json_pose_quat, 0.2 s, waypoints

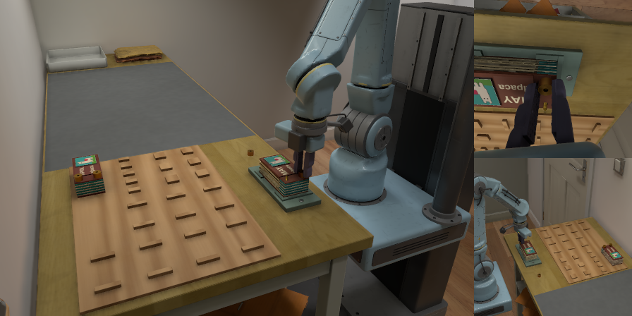R 305 127 847, 1 0 -100, -29 96 0, 15. Camera 714 749 1247, -34 -83 -45, -92 38 -1
{"arm": {"position": [0.305, 0.127, 0.847], "rotation": [0.003, -0.144, 0.990, 0.001], "gripper": 0.015}}

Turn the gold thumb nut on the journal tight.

{"arm": {"position": [0.309, 0.127, 0.847], "rotation": [0.003, 0.078, 0.997, 0.000], "gripper": 0.000}}
